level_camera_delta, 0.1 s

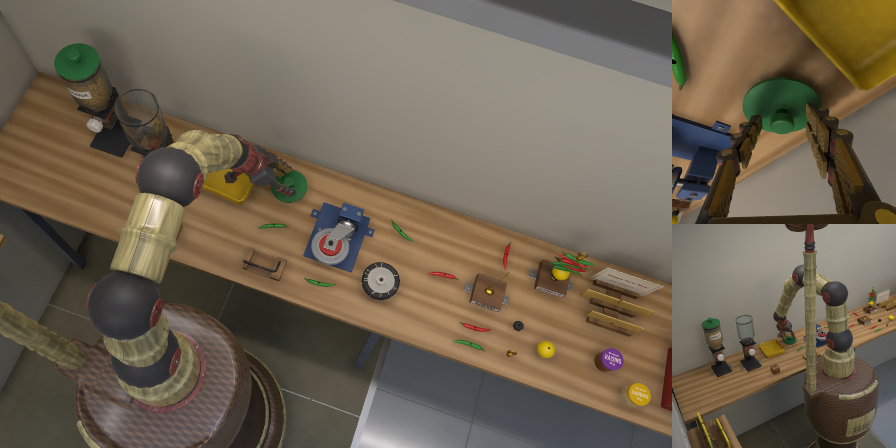R -40 1561 763, 46 87 16, -34 0 94, 56. Base. Camera 1604, 6 92 38, 100 -6 0

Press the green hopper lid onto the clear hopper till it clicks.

R500500500500500500462 B500500500
